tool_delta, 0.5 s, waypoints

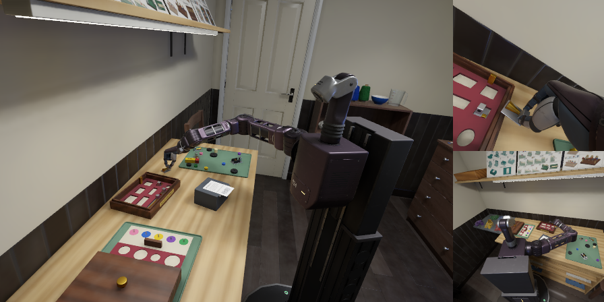R -229 584 1092, -16 98 -5, -87 -12 48, 2, tips 13 28 105, 13 48 106, 5 38 53, -8 35 48, -18 35 43. Base. Camera 669, 3 41 91, 100 -8 0

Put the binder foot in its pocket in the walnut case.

R621526534497505480498t501513496i502488495m500499500r500500501l500499501 B500500500
